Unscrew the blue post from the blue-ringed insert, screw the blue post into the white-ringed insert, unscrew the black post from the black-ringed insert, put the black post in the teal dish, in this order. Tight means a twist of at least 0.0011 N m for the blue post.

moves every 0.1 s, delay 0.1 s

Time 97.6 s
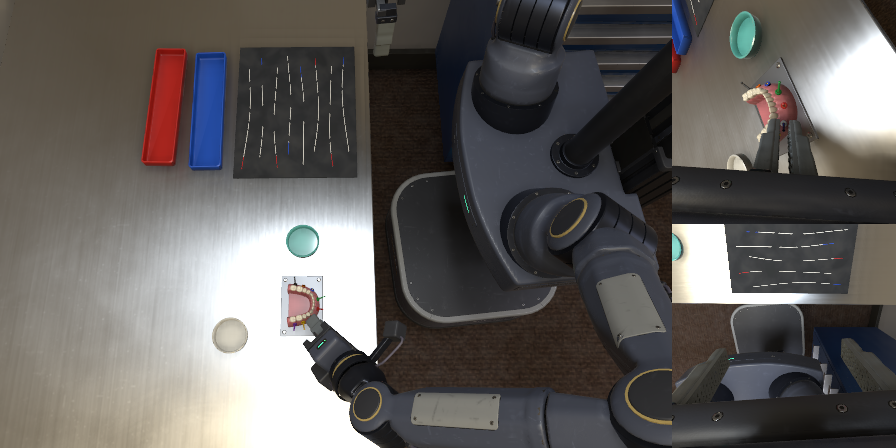C573 R516641373500600500490500600110e579586419 L492703273459571557565567464008e576610240

L501499501522461468500
L501499500522461468500
L501499500523460468500
L500499500523460468500e494496507
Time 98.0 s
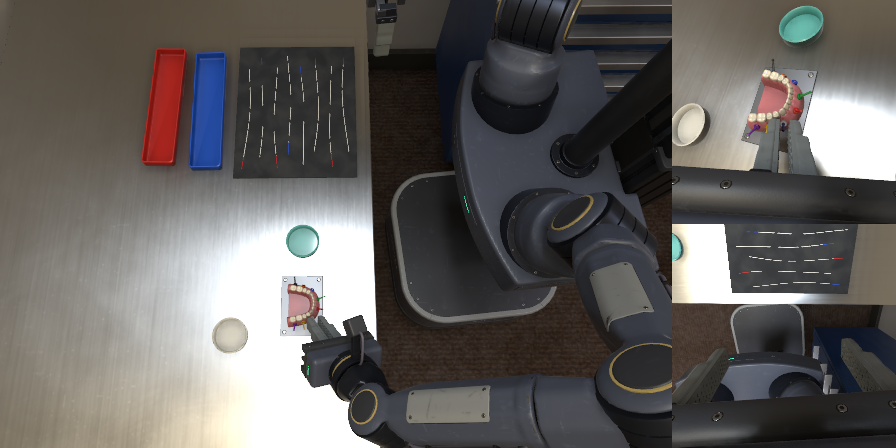C573 R516641373500600500490500600110e579586419 L493703273460571557592529528008e572607245

L501499501522460468500
L501500501522461468500
L501500501522460468500
L500499501522460469500
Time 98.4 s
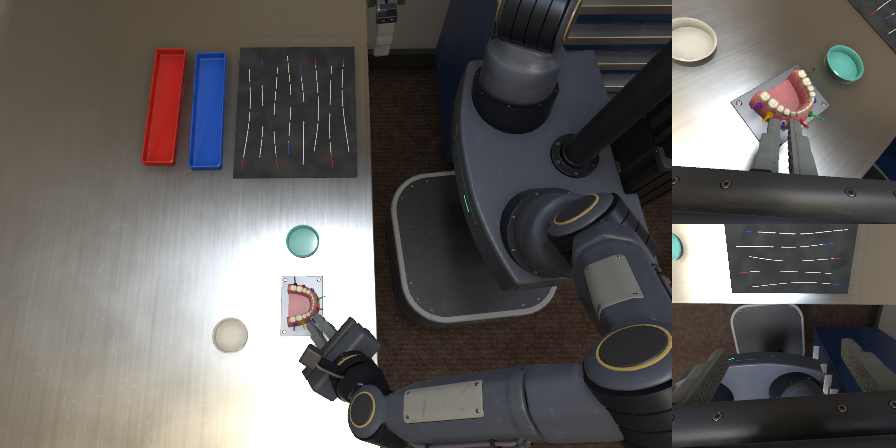C573 R516641373500600500490500600110e579586419 L492703273460571558560472575008e569605249

L501499501522460468500
L501499501523460468500
L501499500522461468500
L501499500516472477500
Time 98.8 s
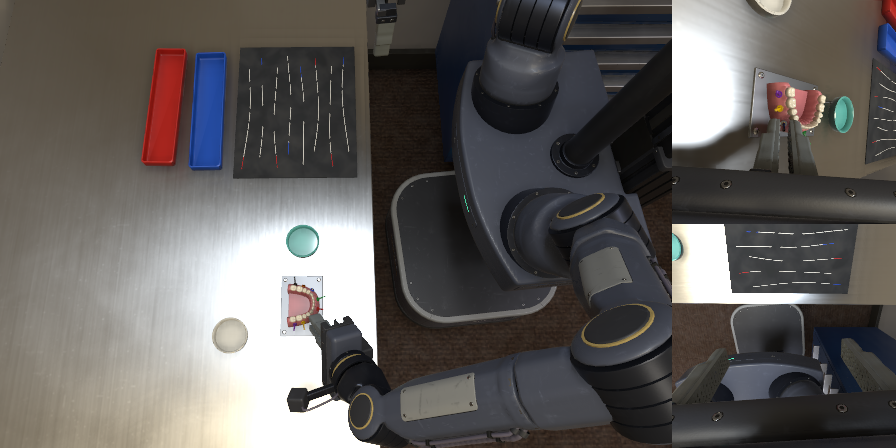C573 R516641373500600500490500600110e579586419 L492703273460571558489434574008e567603253

L501499501507488490500
L501500501501497498500
hold
hold
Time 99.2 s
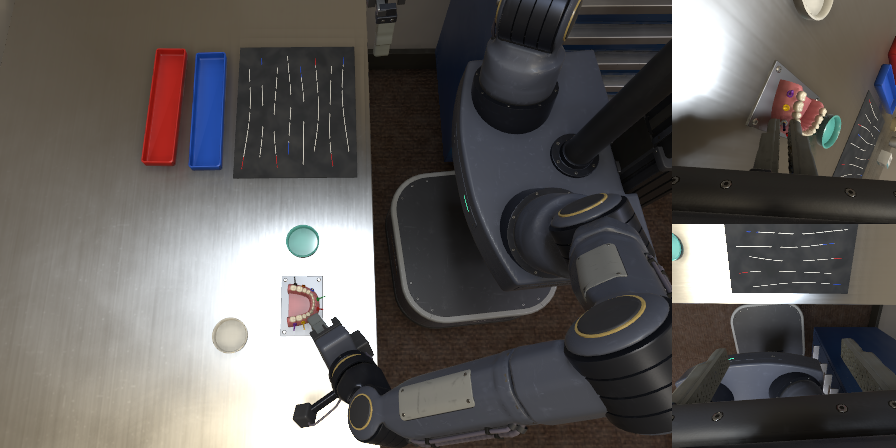C573 R516641373500600500490500600110e579586419 L492703273460571557466430563008e565602255

L501499500500500500497
hold
hold
L501499501500500500497
hold
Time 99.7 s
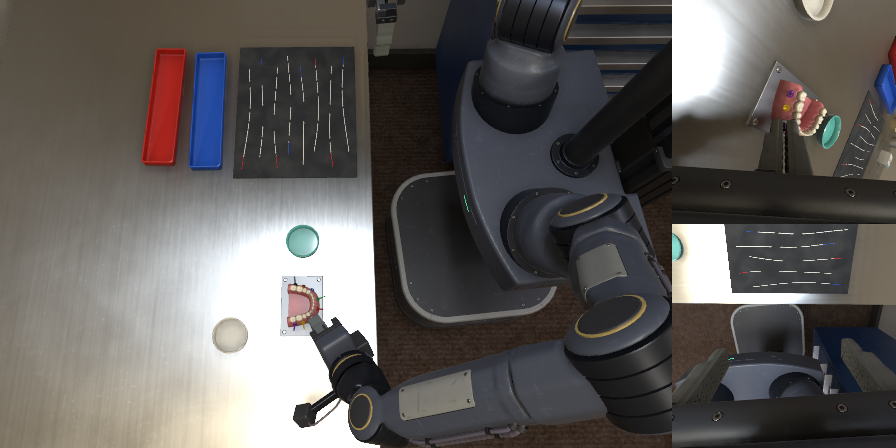C573 R516641373500600500490500600110e579586419 L492703273460571557466430563002e565602255

hold
L501499500500501501504
L501499500493512510500
L501499500484527522500
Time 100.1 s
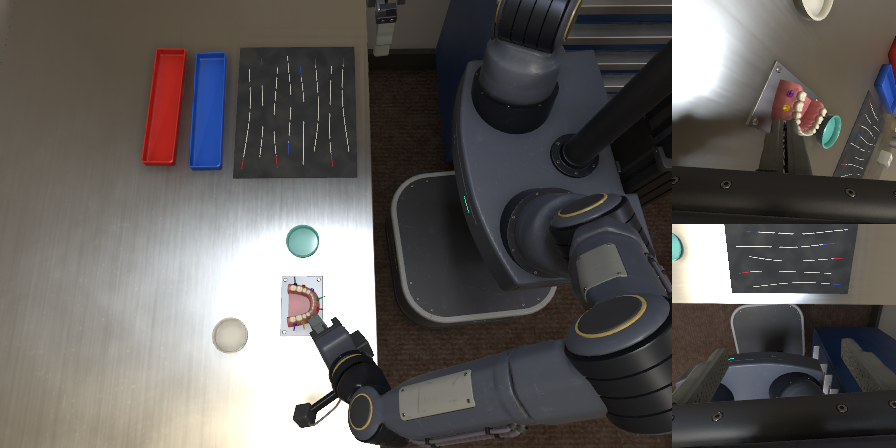C573 R516641373500600500490500600110e579586419 L492703273460571558467430563001e565602255

L500499500479537530500
L500499501478540532500e507505488
L500499501477540533500
L501499501477540533500
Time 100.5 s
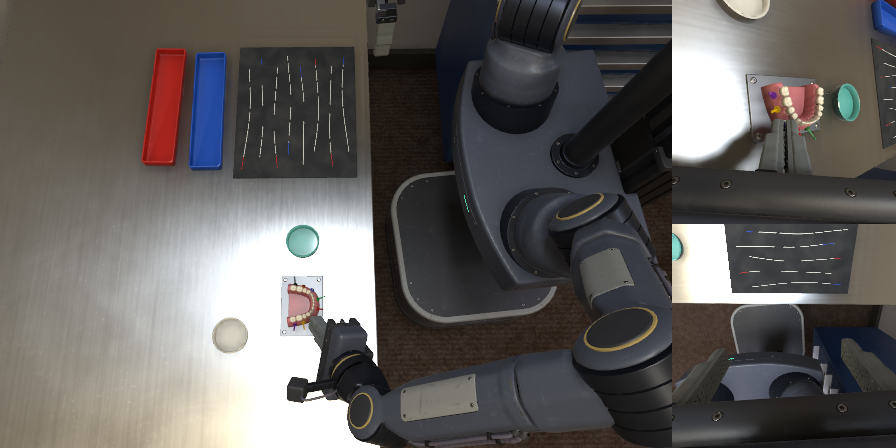C573 R516641373500600500490500600110e579586419 L492703273460572557527449582002e568604251

L501499501478540532500
L501499501478541532500
L501499501478540532500
L501499501478539532500
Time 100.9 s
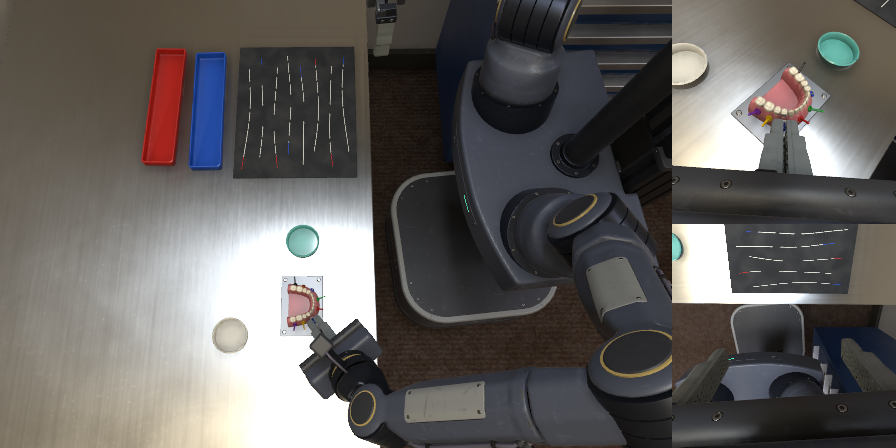C573 R516641373500600500490500600110e579586419 L492703273460571557583502556002e570605247

L501499501478540532500
L500499501478539532500
L500499501478539532500
L501499501477540532500e509510486
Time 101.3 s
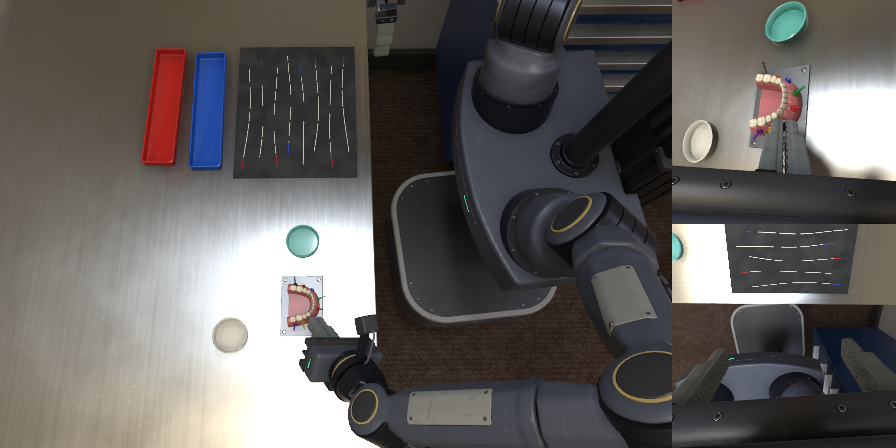C573 R516641373500600500490500600110e579586419 L492703273460571557585553494002e573608243

L501499501477540532500
L501499501478540532500
L501499501478540532500
L501499501478539532500
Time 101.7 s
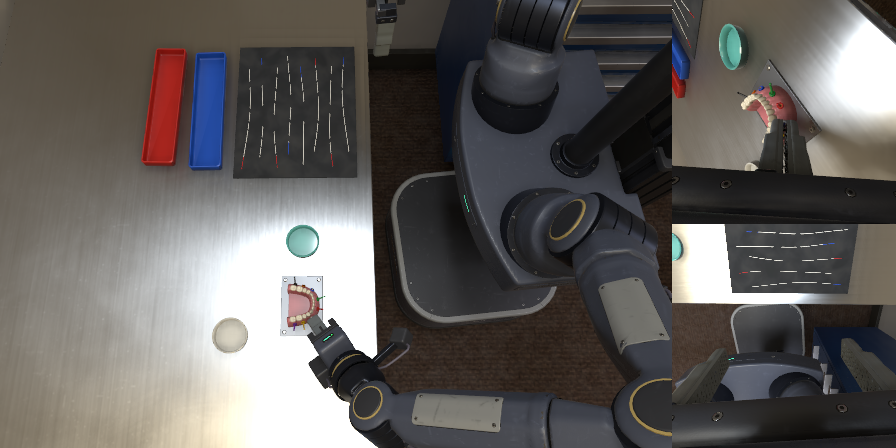C573 R516641373500600500490500600110e579586419 L492703273460571557532570436002e577612237

L501499501478540532500
L500499501478539531500
L500499501478539532500
L500499501478539532500
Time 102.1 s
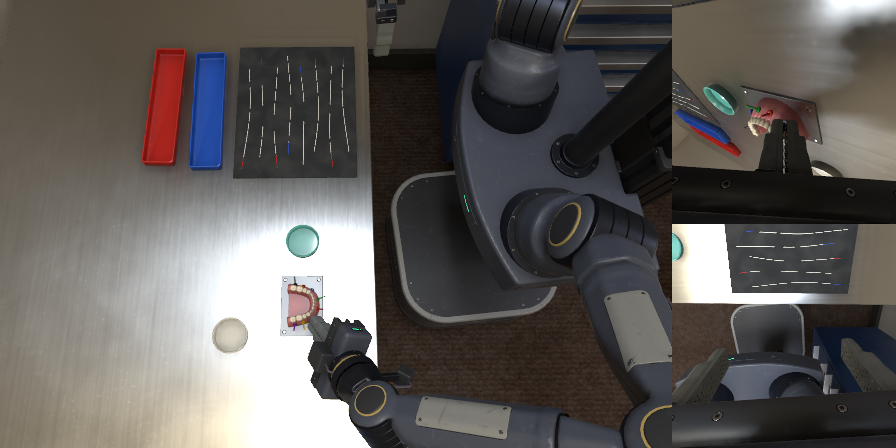C573 R516641373500600500490500600110e579586419 L492703273460571558458542419002e580618232

L500499500478540533500
L500499500478539532500
L501500500478539532500
L501500501477540533500
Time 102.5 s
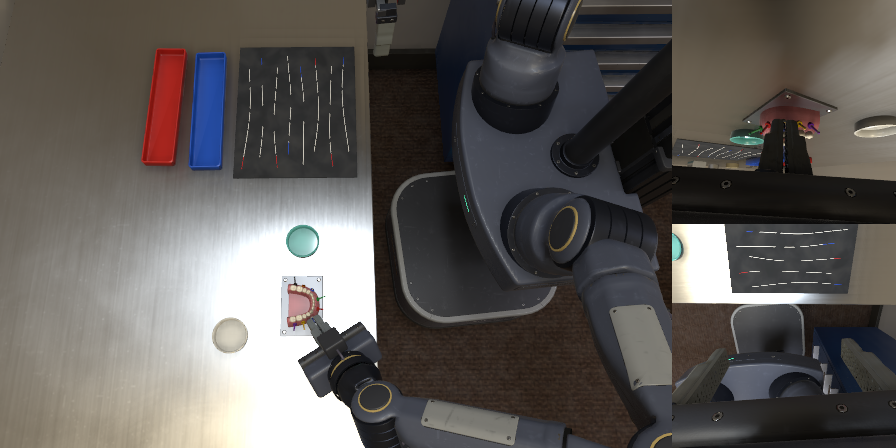C573 R516641373500600500490500600110e579586419 L492703273460571558412488454002e584625226

L500499501478539532500
L500499501478539532500
L500499500478539532500
L500499500478539532500
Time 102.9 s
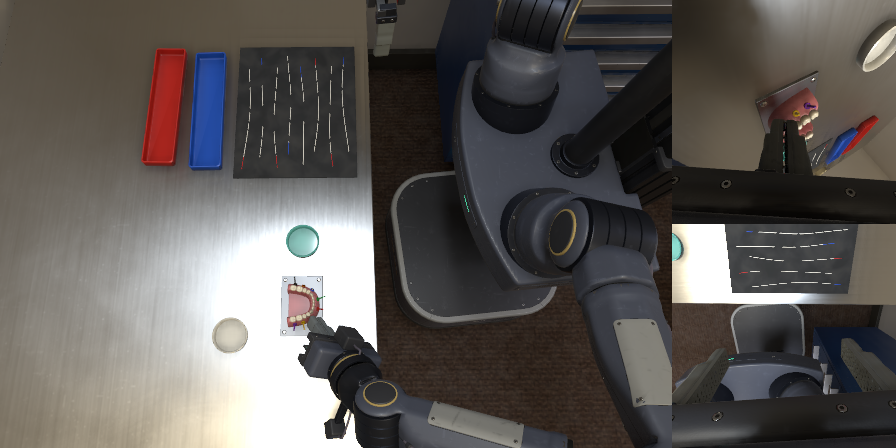C573 R516641373500600500490500600110e579586419 L492703273461572558421441519002e587635221

L500499500485527523500
L500499500493512511500
hold
hold
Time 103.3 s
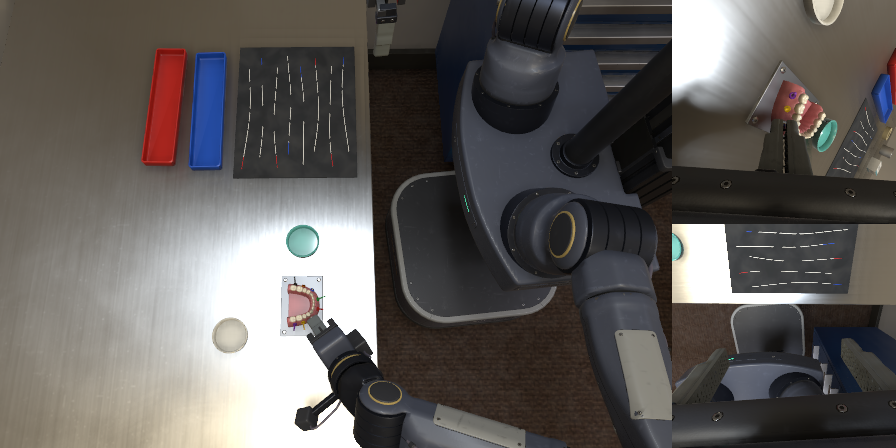C573 R516641373500600500490500600110e579586419 L492703273460571557460430559002e589642218

L500499501501499499510
L500499501501499499507
hold
L500499501500499500500
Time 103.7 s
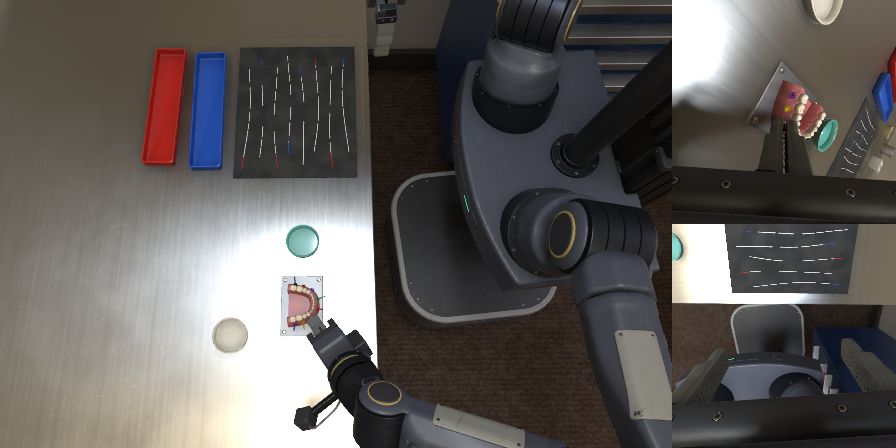C573 R516641373500600500490500600110e579586419 L492703273460571558459430559002e588643218

L501499501503495496500
L502499501511480484500
L501500501518467473500
L501499501522461469500
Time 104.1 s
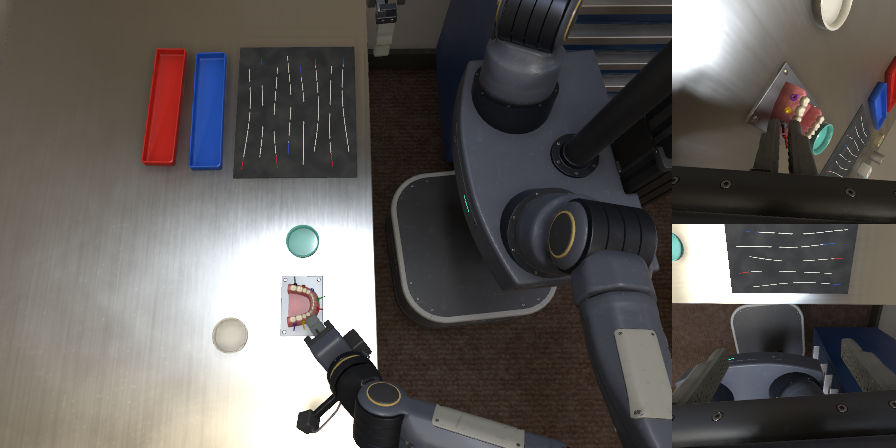C573 R516641373500600500490500600110e579586419 L492703273460571558446431548008e588640219

L501499501522460468500
L501499501522460468500
L501499501522460468500
L501499500522460468500
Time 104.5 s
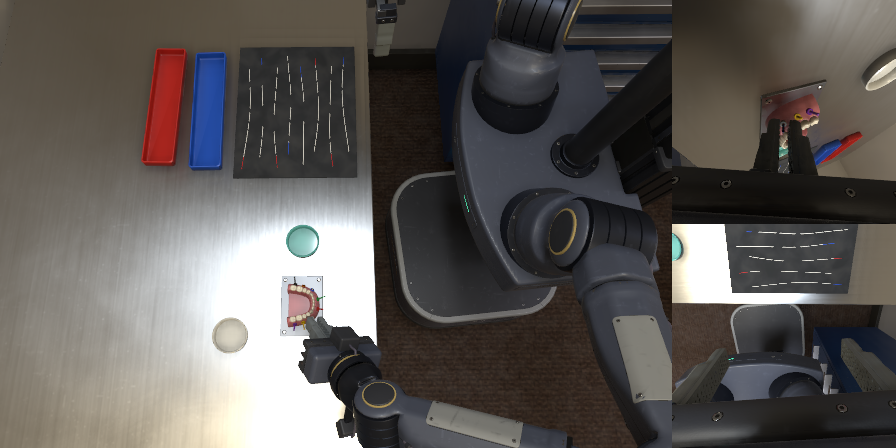C573 R516641373500600500490500600110e579586419 L492703273460571558409461485008e585629224

L501499501522461468500
L500499501523461468500
L500499501523460468500
L501499500522461469500
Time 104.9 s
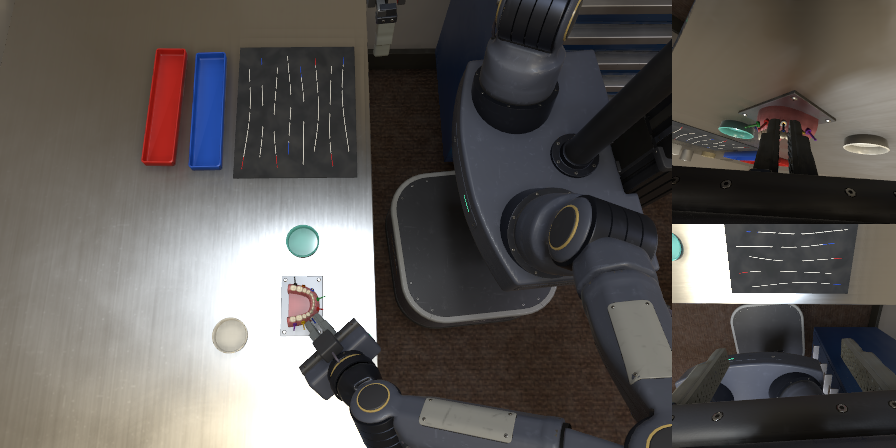C573 R516641373500600500490500600110e579586419 L492703273460571558431518430008e582621229

L501499501521461469500
L501499501522460468500
L501499501522461468500
L501499500522461468500
